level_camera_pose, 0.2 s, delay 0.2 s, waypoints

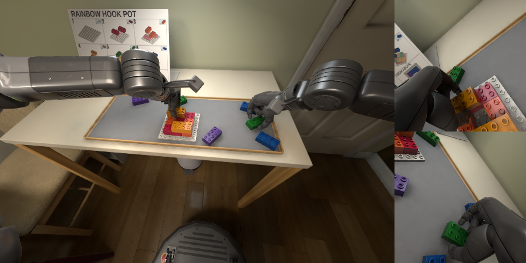R 191 351 312, 0 100 0, -40 0 91, 25, tips 15 19 124, 15 75 125, 6 43 74, -10 40 66, -21 39 60. L -81 332 348, 1 100 1, -11 1 -99, 15, tips 14 -25 124, 15 -67 125, 6 -45 63, -11 -42 56, -22 -42 51. Base. Head 6 39. Camera 1201, -2 79 61, 100 3 0
R548588328500600500460500591025t500500500i500500500m500500500r500500500l500500500 L480583337501600501489501401015t500500500i500500500m500500500r500500500l500500500 B500500500 E500500

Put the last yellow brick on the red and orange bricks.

R548588328501600500460501591025 L479588337500600501489501401001t502485497i502515496l501500500 B499500500
